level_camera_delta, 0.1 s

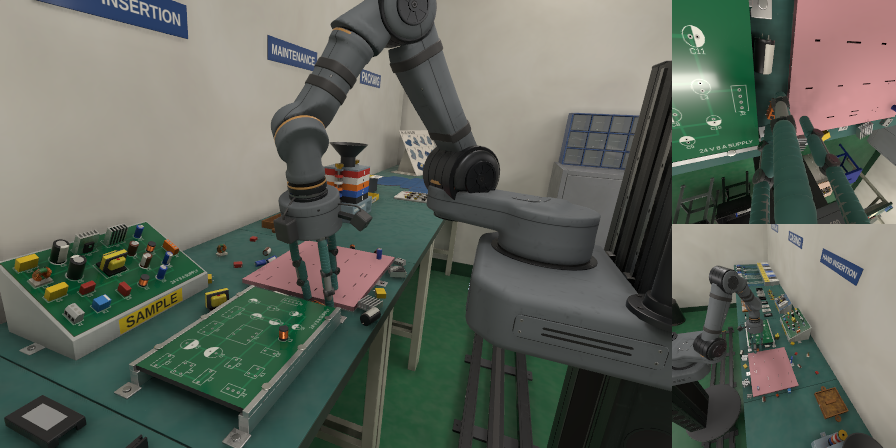R -8 322 643, 15 97 19, -37 -12 92, 47. Base. Camera 353, 1 28 96, 100 -5 0

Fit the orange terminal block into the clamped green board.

R502507502500500500500 B500500500
